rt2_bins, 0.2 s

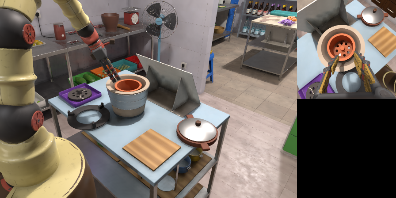R 598 269 1051, 37 -25 -90, -61 -79 -4, 54. Base. Camera -98 -590 1569, 64 57 -52, 67 -74 1

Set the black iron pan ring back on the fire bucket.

0 93 130 133 116 111 140 150 128 128 128
